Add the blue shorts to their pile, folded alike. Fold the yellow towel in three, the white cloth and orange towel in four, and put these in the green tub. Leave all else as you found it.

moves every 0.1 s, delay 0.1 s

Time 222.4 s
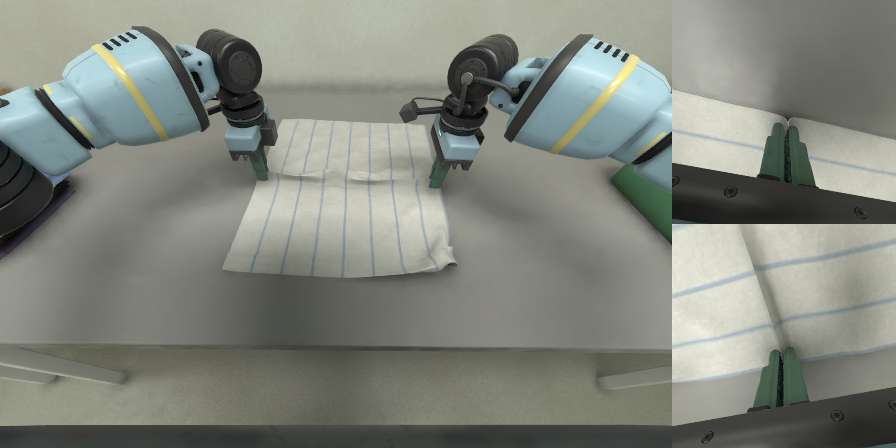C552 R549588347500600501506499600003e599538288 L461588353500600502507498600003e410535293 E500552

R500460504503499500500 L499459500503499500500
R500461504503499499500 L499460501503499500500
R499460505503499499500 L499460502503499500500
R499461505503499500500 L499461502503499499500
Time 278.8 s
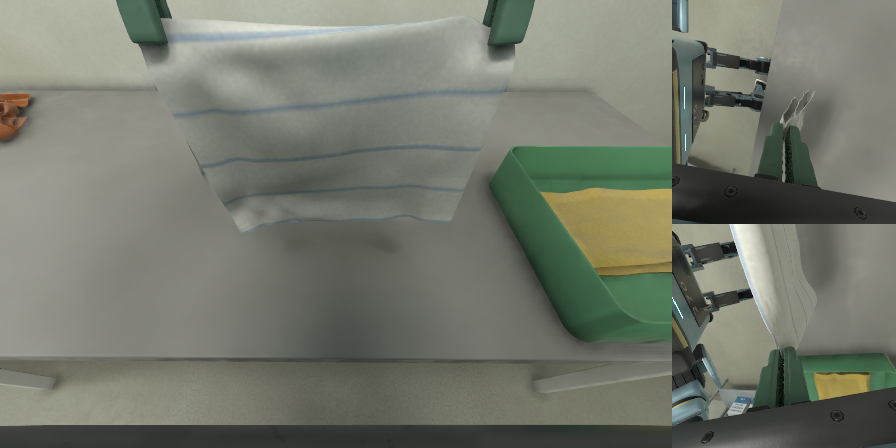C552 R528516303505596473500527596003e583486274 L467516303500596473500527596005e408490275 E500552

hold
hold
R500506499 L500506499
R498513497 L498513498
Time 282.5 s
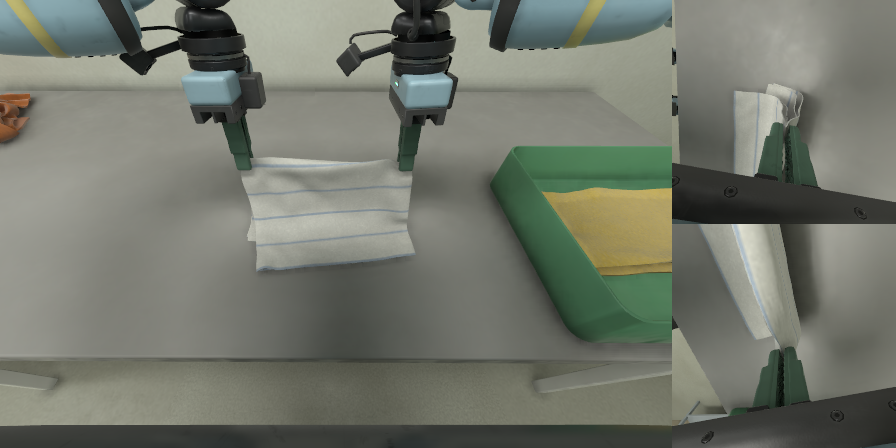C552 R525567330505599484500516599003e581509289 L464566330500599484501516599005e406513288 E500552

R500520518503500500500 L500519518503499500500
R500519518503500500500 L500519518503500500500
R501519518503500500500 L500519519503500500500
R500519519503501501500 L500519519503500500500
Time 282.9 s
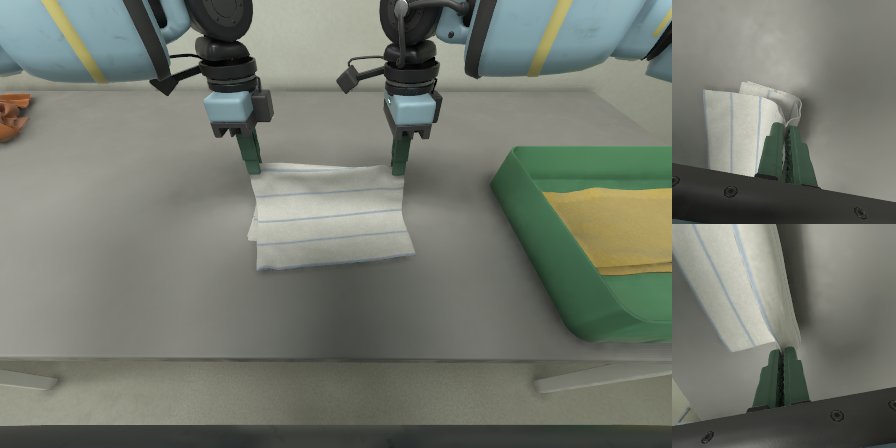C552 R525575338506599488500512599003e578514291 L464575338500599488501512599005e409518290 E500552

R500519519504501500500 L500519519503500500500
R500519518504500500500 L500519518503500500500e508508504
R500519518503500500500 L500519518504500500500e508507504
R500519518503500500500 L500519518504500500500e510509506
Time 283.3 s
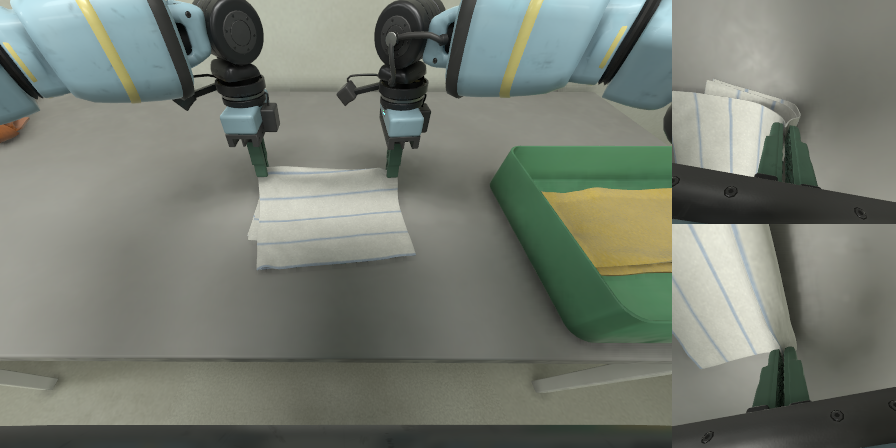C552 R525582345505600492501508600003e574519293 L464582345500600492501508600005e413522292 E500552

R500518518503500500500 L500519518503500500500
R500516514503500500500 L500515515502500500500
R500510510 L500509510502500500500
R500505505 L500504505
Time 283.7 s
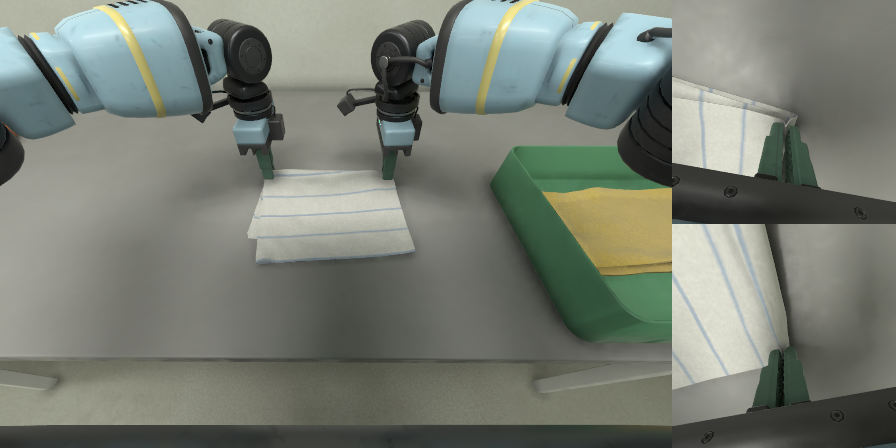C552 R525589351505600496501504600003e571524295 L464589352500600495501505600005e416526294 E500552

hold
L500501500
hold
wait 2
R500501501500500500530 L500501501500499500529
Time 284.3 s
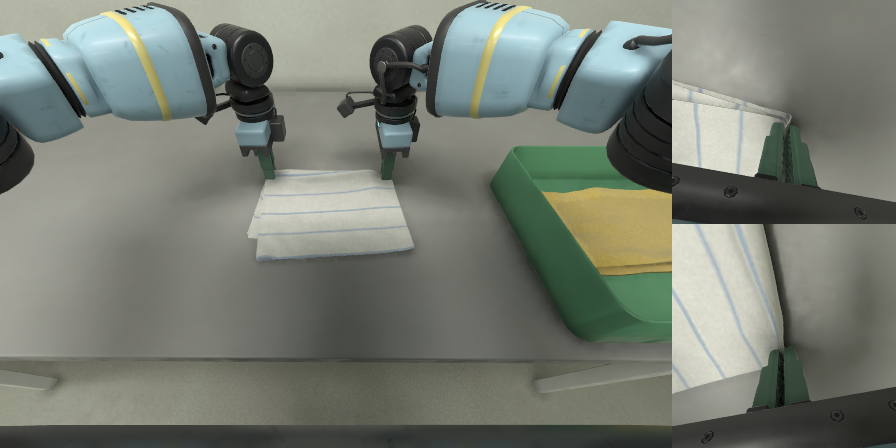C552 R525590352505600496501504600004e570524295 L465590353500600496501504600005e416526294 E500552

R500500502500500500540 L500501502500499500539
R500499503 L500500504500500500500
R500497504500500500524 L500497505500500500527
R500490504 L500490504
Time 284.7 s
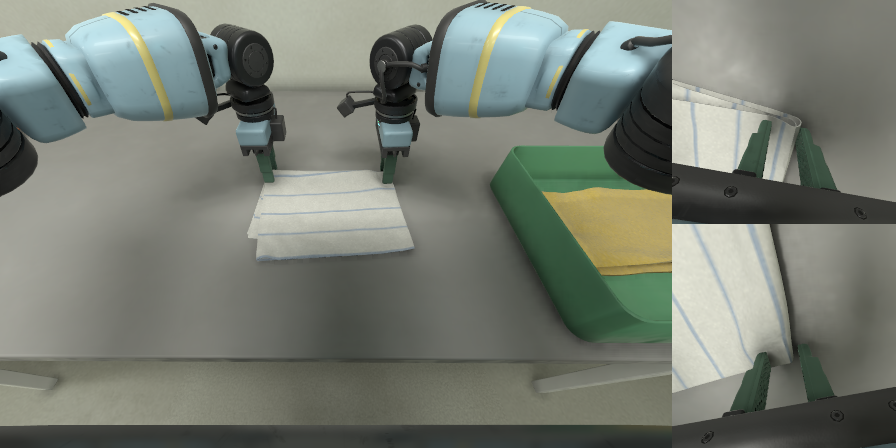C552 R525590353505600496501504600045e569524295 L465589354500600496500504600042e418527294 E500552

R500483503500499500500 L500483502
R500483499501496501500 L500482498501497500500
R502486495501492501500e509488496 L500485493501492500500
R504485491501487501500e514486495 L498485488501487500500e487486494
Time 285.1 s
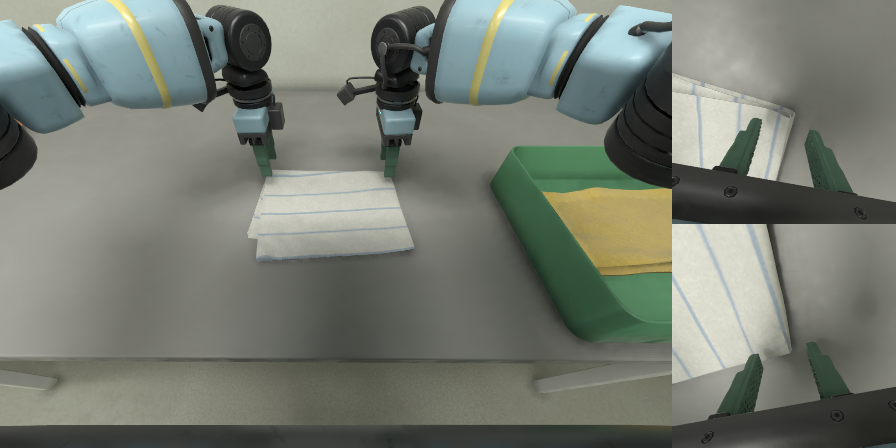C552 R526583353505600497495503600048e570521294 L465582353500600497495503600048e417523294 E500552

R504482488501484502500e517486494 L498483484501484500497e484483493
R503482486501483503500 L499482483501483500500e486483492
R503485486501483502503 L499485482501483501500
R502490487500483502500 L499489483501482501500
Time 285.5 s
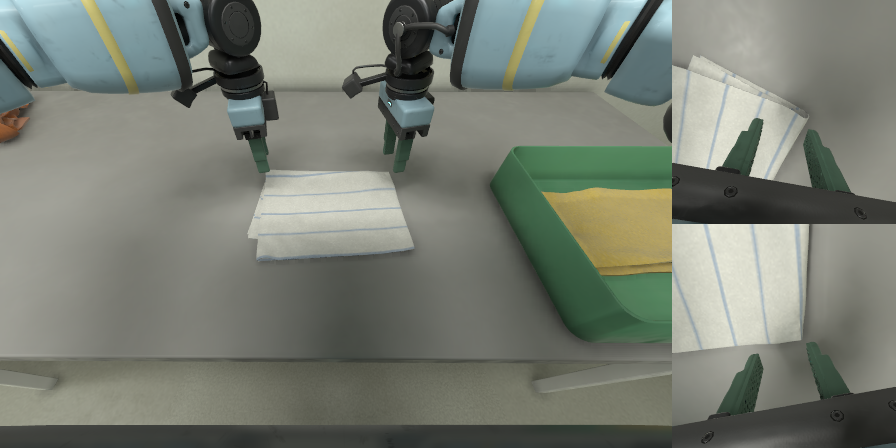C552 R527577349502600499474501596048e578515292 L464576348500600499474501596045e410516290 E500552

R501493486500483502500 L500494482501482500500
R501496485500482501500 L500498482500483500500
R500497485500482500500 L501499482499483500497
R500499485500483500500 L502500482499482500500
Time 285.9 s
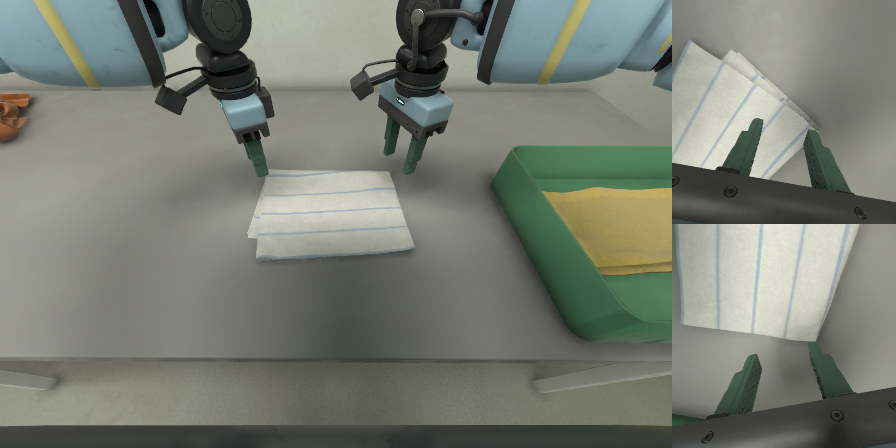C552 R527573342500600500446500584051e584514290 L464574339500600500447500585044e405513287 E500552

R500499485500483500500 L503501482500482500500
R500499485500483500500 L503501482500483500500e493492494
R500499485500483500500 L503501481500483500500e494491494
R500499485500483500500 L504501481500483500500e495493495
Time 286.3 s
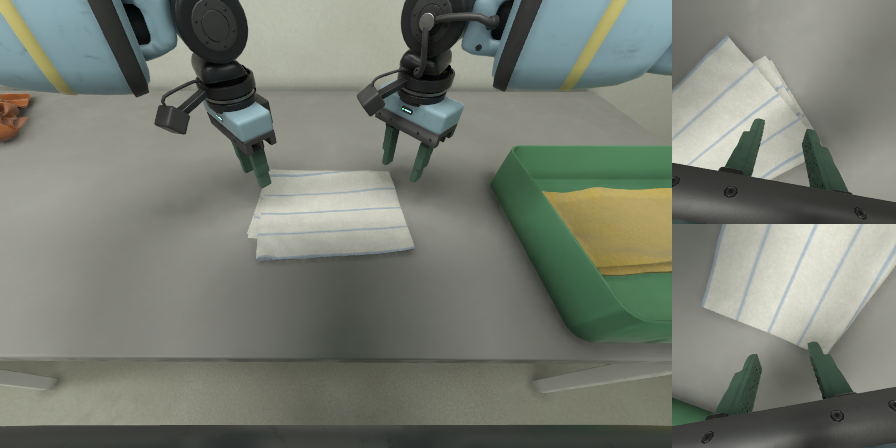C552 R527573336500600500429500570051e589514288 L465574332500600500429500570042e402511285 E500552

R500499484500482500500 L504502481499482500500e495494495
R500499484500482500500 L505502481499482500497
R500500484499483500500 L505502481500483500500
R500500484499483500500e506496496 L505502480500483500500
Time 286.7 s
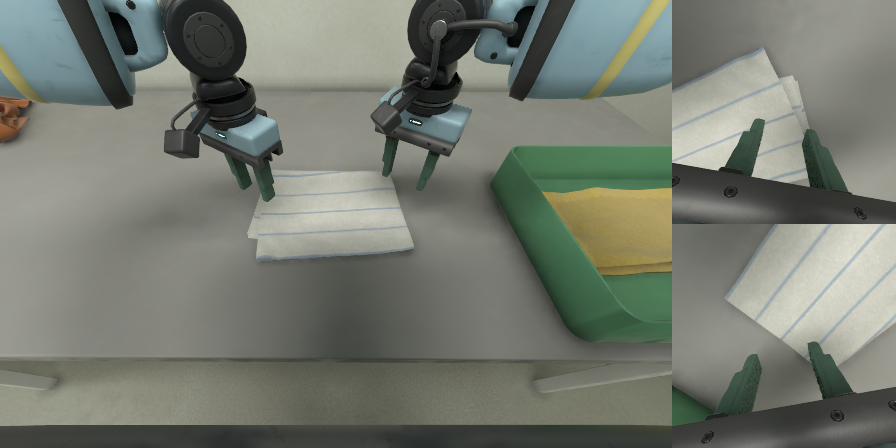C552 R527573329500600501413499549051e592514286 L467575324500600500413500549039e401508283 E500552

R500500483500482500500e506496496 L506502480500482500500
R500499483500483499500 L506503480500482500500e498498498
R500500483500483499500 L506505481500483500500e495505500
R500500483500482500500 L506512481499483500497
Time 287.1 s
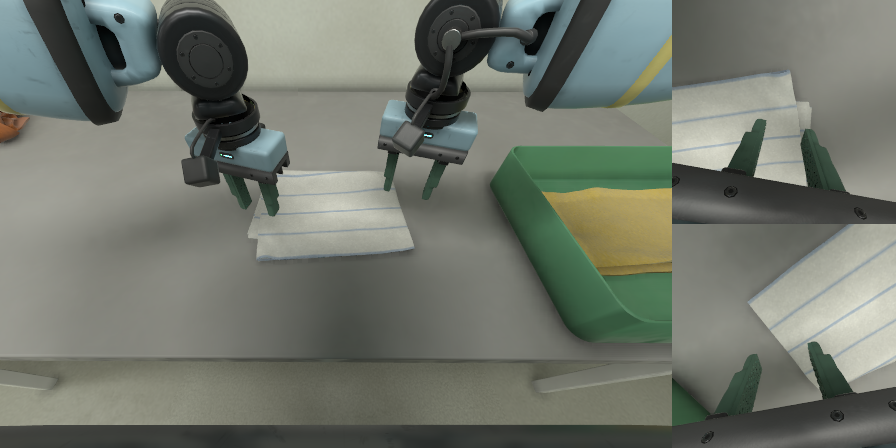C552 R527573321500600500402500522051e595513285 L469577314500600501402500522039e399508282 E500552

R500500484500483500500 L506519481499483500500
R501500487500487500500 L506521484500486500500
R500500491500491500500 L505518490500490500500
R499500495499495500500 L502510495
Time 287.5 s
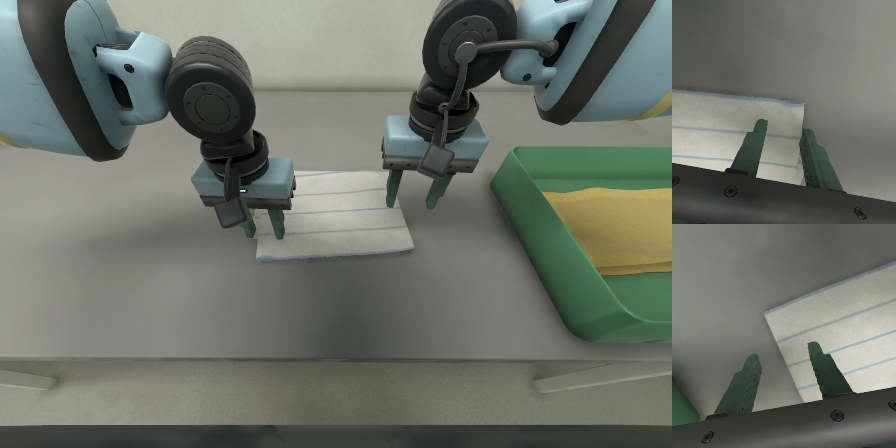C552 R527573316500600501400500503051e598513284 L472584308500600500400500503036e400510284 E500552

hold
R500500500500500500500 L500500500
hold
L500501500
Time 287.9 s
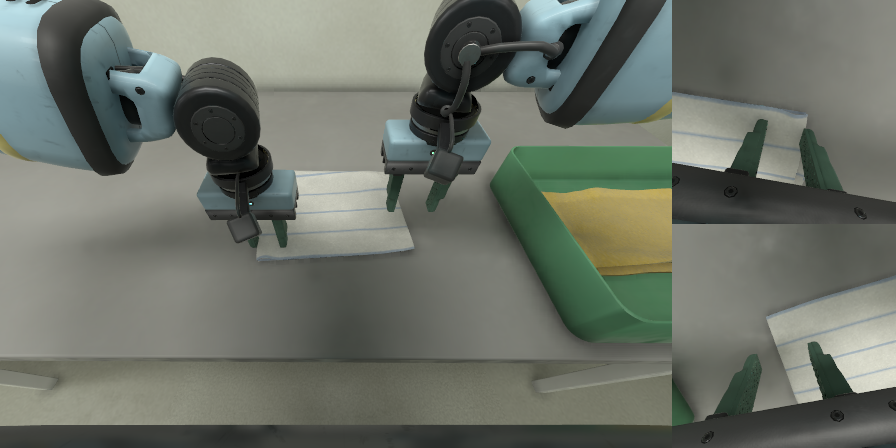C552 R527573315500600500400500500051e598513284 L472585307500600500400500501036e400510284 E500552

L500506500
L499512500
L499515499
L499513499
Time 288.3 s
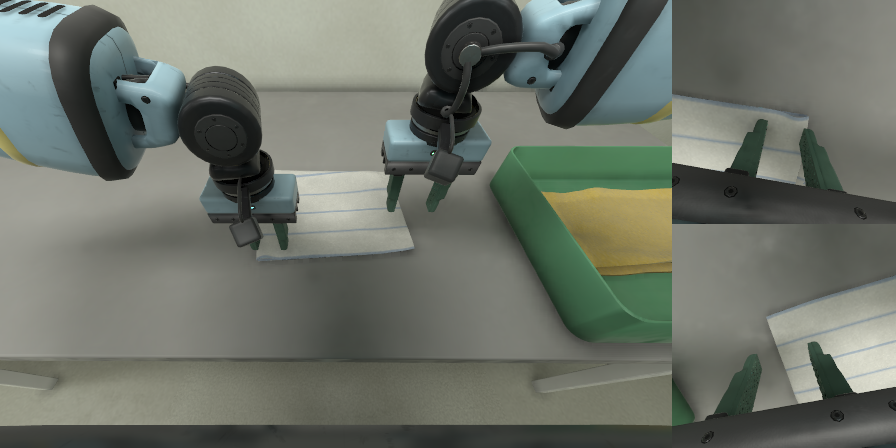C552 R527573315500600500400500500051e598513284 L472589307500600500400500501036e400512285 E500552

L499508500
hold
hold
L500500500
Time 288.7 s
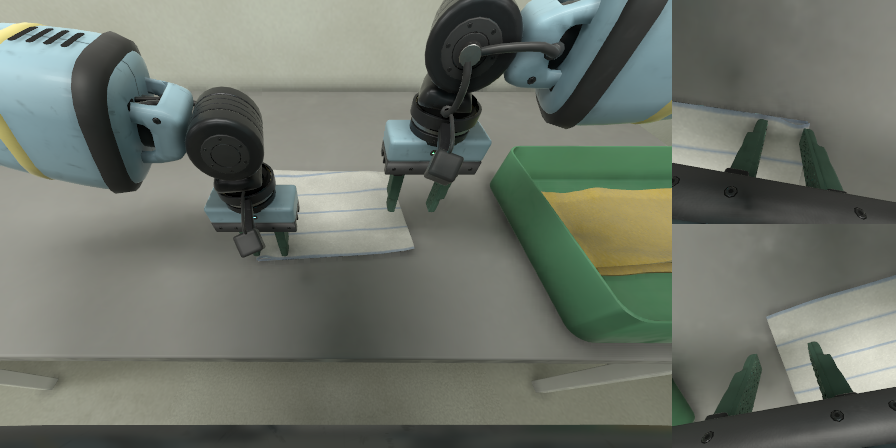C552 R527573315500600500400500500051e598513284 L471592307500600500400500501036e400513285 E500552

hold
L500502500
L500504500
L500505500
L500504500
hold
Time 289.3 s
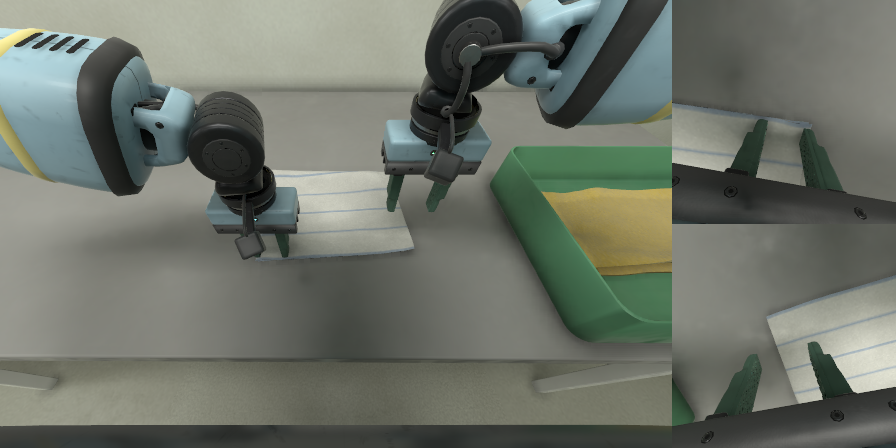C552 R527573315500600500400500500051e598513284 L471593307500600500400500501036e400514285 E500552

hold
L500502500
L501502500500500500490
L503502500
L504502500500500500490e504497501
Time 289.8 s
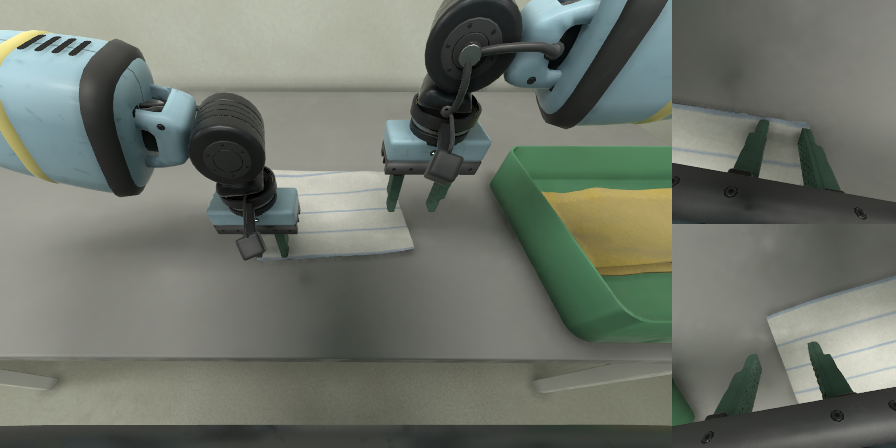C552 R527573315500600500400500500051e598513284 L472593307500600500400500501023e401514286 E500552

L504502499500499500490
L504502499500499500490
L505502500500500500492
L505502500499501500493
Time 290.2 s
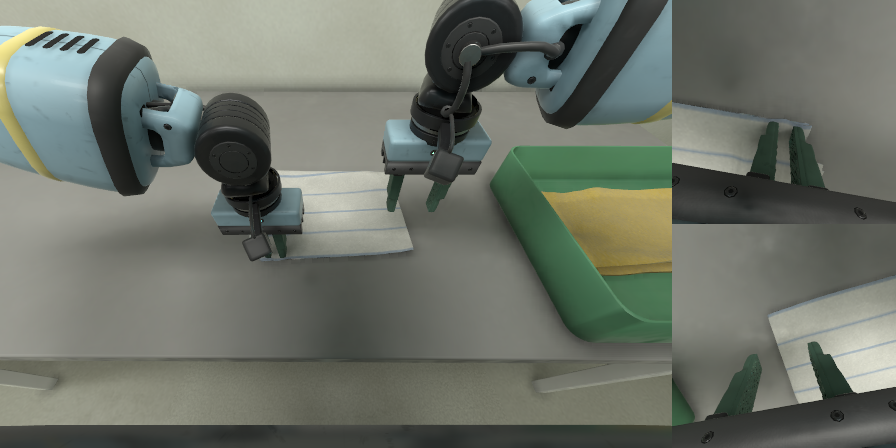C552 R527573315500600500400500500051e598513284 L474593307500600501400500500004e403513286 E500552

L505502500
L504502500500500500495
hold
hold
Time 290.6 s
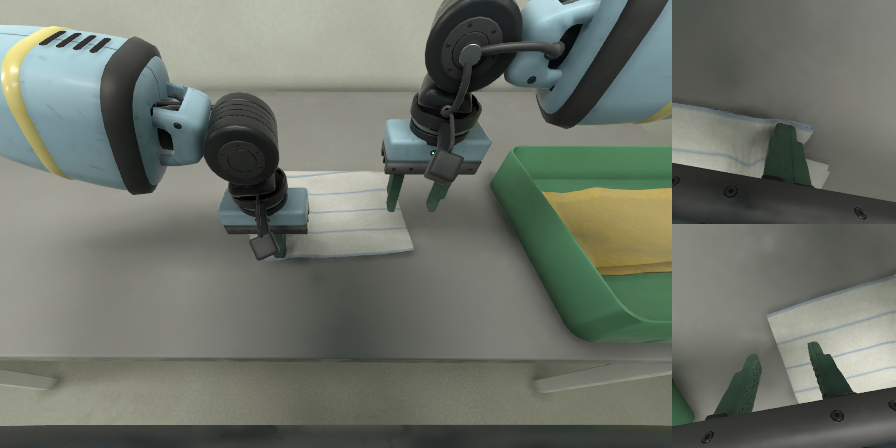C552 R527573315500600500400500500051e598513284 L475593307500600500400500501000e404513287 E500552

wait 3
L501495500500500500510
L501488500500500501540
L502486500
L502490500500500501540
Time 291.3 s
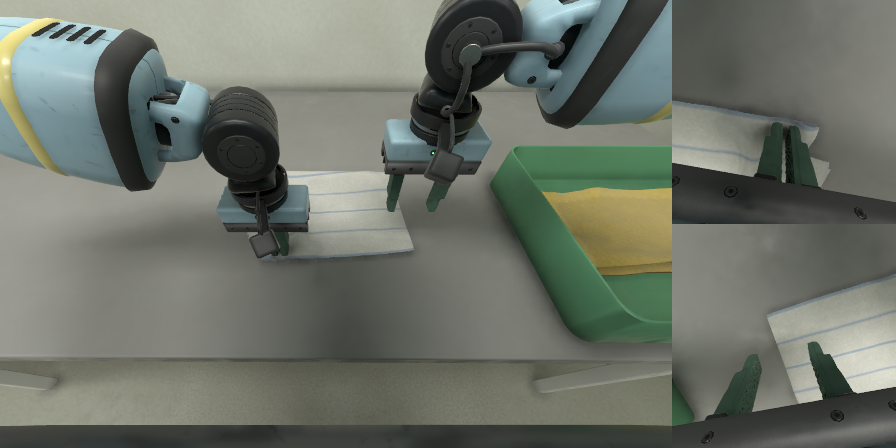C552 R527573315500600500400500500051e598513284 L475589307499600500400499501027e404511286 E500552

L501496501500500500527
hold
L500501500
hold
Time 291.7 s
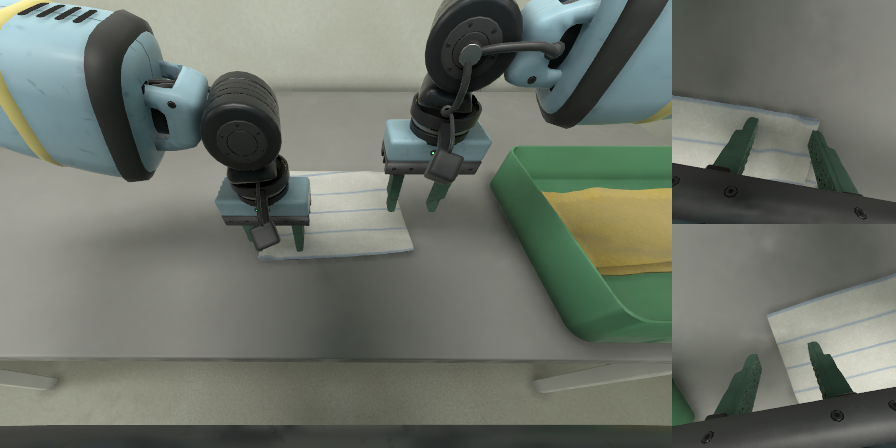C552 R527573315500600500400500500051e598513284 L476588307499600500400499501054e405511286 E500552

hold
hold
L499506501
L499512501
L499510501
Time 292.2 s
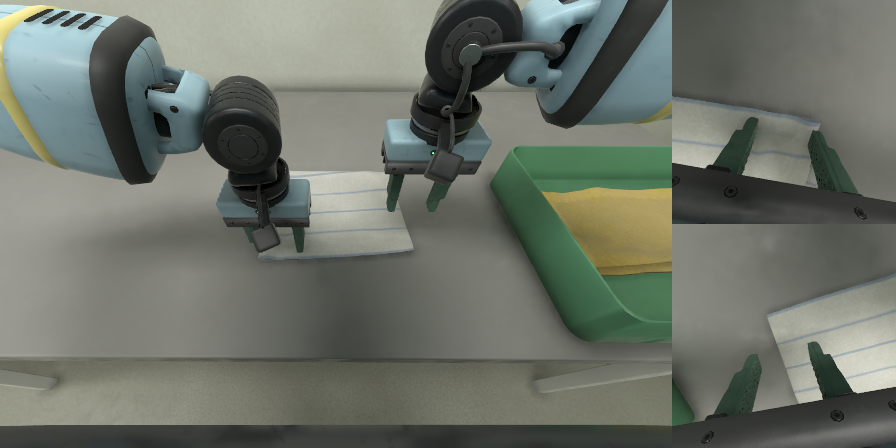C552 R527573315500600500400500500051e598513284 L476591307499600500400499501054e405512287 E500552

hold
hold
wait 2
L500502500
L500504500
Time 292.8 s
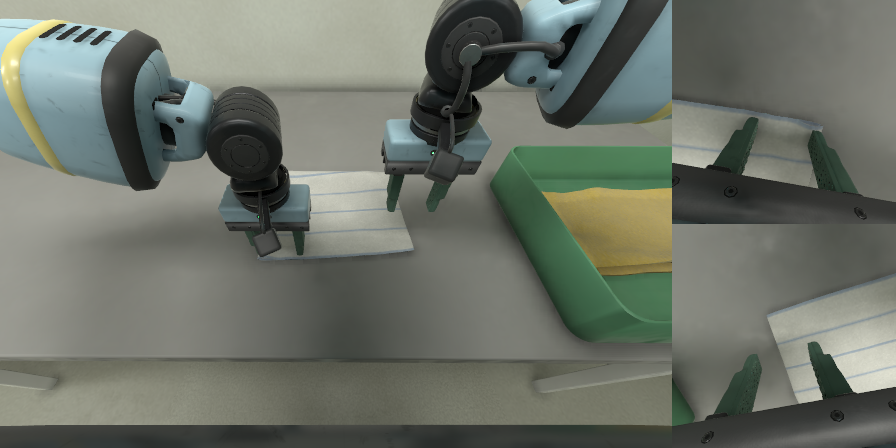C552 R527573315500600500400500500051e598513284 L475592307499600500400499501054e405513287 E500552

L500505500
L500505500
hold
hold
hold
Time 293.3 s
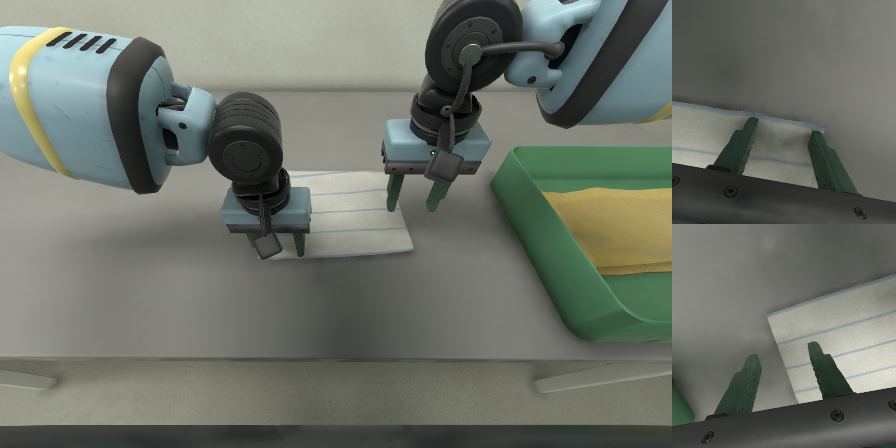C552 R527573315500600500400500500051e598513284 L476593307499600501400499501054e405514287 E500552

L499503500499500501490
hold
hold
hold
L499503500500500501490
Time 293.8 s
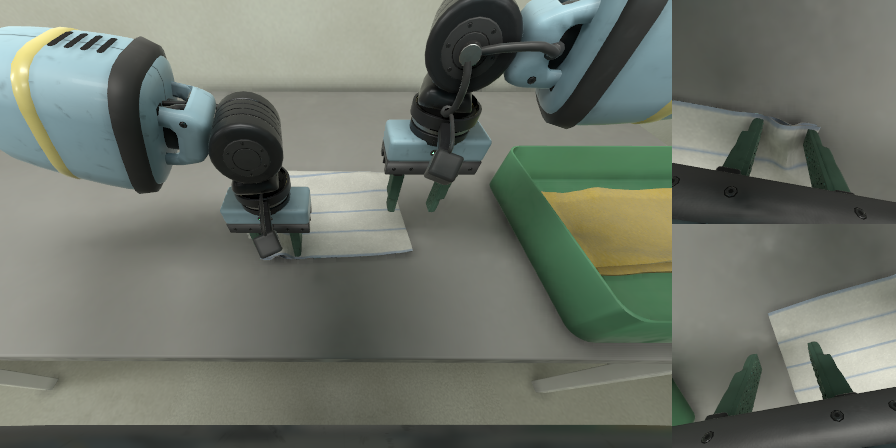C552 R527573315500600500400500500051e598513284 L476593307499600500400499501045e405514287 E500552

L499503500500500501490
hold
hold
L499503499499500500491
hold
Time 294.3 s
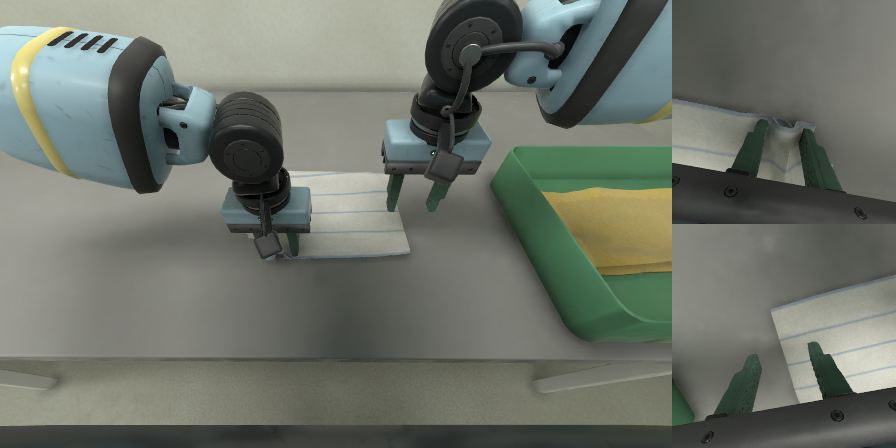C552 R527573315500600500400500500051e598513284 L476593307499600500400499501028e404514287 E500552

hold
L499503500500500501500
L499503500500500501490e503497500
L499503500500500501490
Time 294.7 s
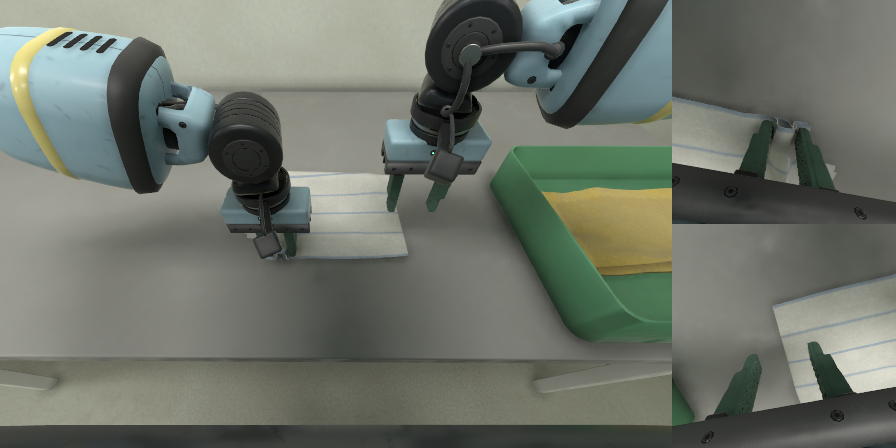C552 R527573315500600500400500500051e598513284 L476593307499600501400499501017e405513287 E500552

hold
hold
L499503499499500500492
L499503499499500500492
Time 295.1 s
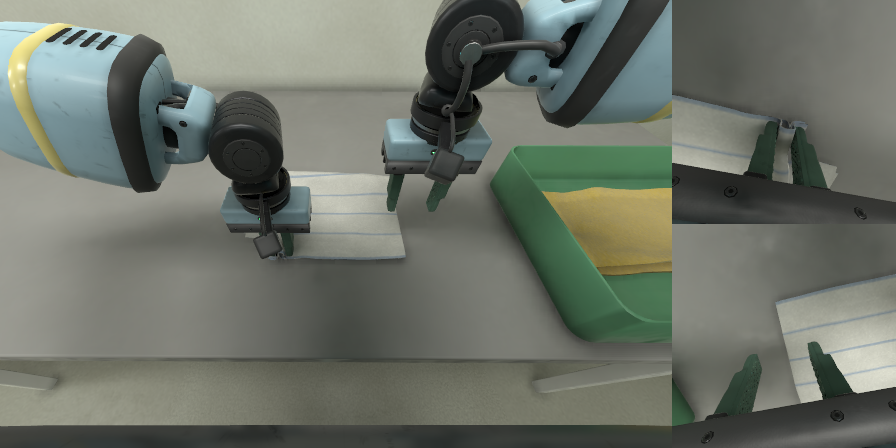C552 R527573315500600500400500500051e598513284 L476593307499600500400499501014e405513287 E500552

L499503500500500501493
L499503500500500501493
L499503499500500501494
hold
